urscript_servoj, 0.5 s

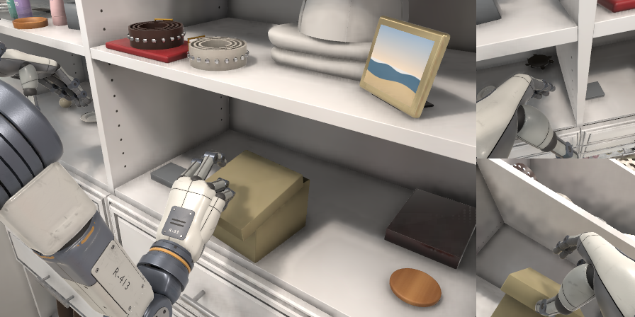R joints 14 112 -84 111 78 89 6, 337 -398 130, 91 24 -33, 32 9 94, 80, tips 15 -1 124, 24 94 125, 6 94 125, -10 40 67, -21 40 60. L joints 102 29 -73 144 67 -97 131, 319 -28 181, 9 -46 -88, -99 -15 -3, 96, tips 15 12 123, 21 -106 124, 4 -106 125, -13 -107 122, -28 -104 102. Torso joints 671. Camera -56 -760 481, 69 54 -48, 62 -79 0
servoj([0.2385, 1.9527, -1.4625, 1.9319, 1.3673, 1.5572, 0.0998]) # right
rq_move(42) # right
set_thumb([0.015, -0.001, 0.124]) # right
set_index([0.024, 0.094, 0.125]) # right
set_middle([0.006, 0.094, 0.125]) # right
set_ring([-0.010, 0.040, 0.067]) # right
set_little([-0.021, 0.040, 0.060]) # right
servoj([1.7742, 0.4980, -1.2825, 2.5101, 1.1743, -1.6865, 2.2842]) # left
rq_move(0) # left
set_thumb([0.015, 0.012, 0.123]) # left
set_index([0.021, -0.106, 0.124]) # left
set_middle([0.004, -0.106, 0.125]) # left
set_ring([-0.013, -0.107, 0.122]) # left
set_little([-0.028, -0.104, 0.102]) # left
set_torso([0.671])

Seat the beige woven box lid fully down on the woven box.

servoj([0.2663, 1.9223, -1.3622, 1.8920, 1.3938, 1.4391, 0.1330]) # right
rq_move(43) # right
set_ring([-0.010, 0.040, 0.066]) # right
set_little([-0.021, 0.040, 0.059]) # right
